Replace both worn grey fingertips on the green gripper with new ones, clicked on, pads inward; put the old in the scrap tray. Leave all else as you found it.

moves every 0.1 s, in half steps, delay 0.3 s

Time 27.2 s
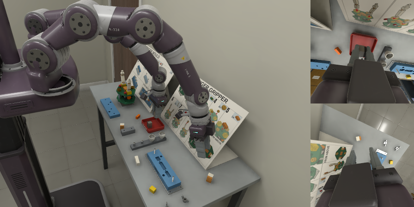C533 R556641390526595484451499413043e496533399 L512665472500600500546500411021e461560477

L496534499
L496522501
L497510501501500498513
L497502501
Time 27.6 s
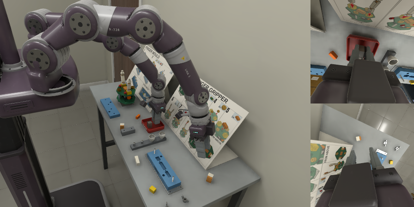C533 R556641390526595484451499413043e496533399 L511673471499600500546500411021e461568476

hold
L497498501
hold
hold
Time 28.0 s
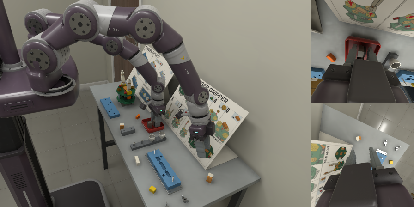C533 R556641390526595484451499413043e496533399 L511676471500600500546500411034e460571476

L497490501
L497482501
L496470501
L496456501500498500500
L492444499502490501500
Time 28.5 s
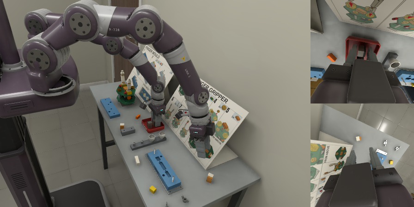C533 R556641390526595484451499413043e496533399 L512675471500600500546500411034e460571476

L484440498502480501500
L469446493504468499500
L448458490506456500503
L427474484508448501500
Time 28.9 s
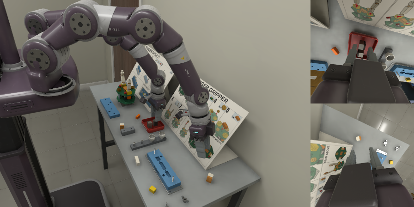C533 R556641390526595484451499413043e496533399 L511665471501600501551501414034e461560476

L412488479509442499500
L406496478510440497500
L404498478508442496504
L406502478508442496500
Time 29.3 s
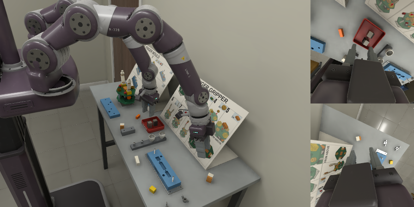C533 R556641390526595484451499413043e496533399 L496658467501600507580504441037e457542470

L411506481508442495500
L429514485508448495500
L447522489506456496503
L468522495505468498500
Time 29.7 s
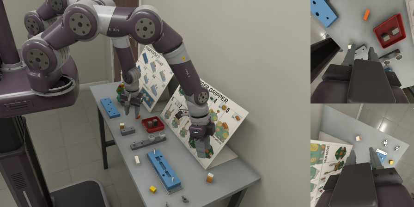C533 R556641390526595484451499413043e496533399 L478658463500599513597503476041e452537465

L485518499503480497500
L494510500501490498500
hold
hold
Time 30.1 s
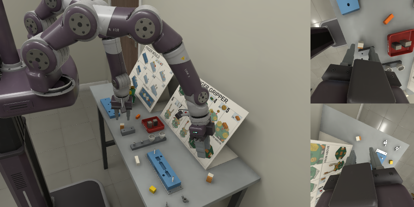C533 R556641390526595484451499413043e496533399 L469662461499598518600500505044e448539460

hold
L496506501508500501496
L495516502515502501492
L494528506517502500500
L495536509517500500500
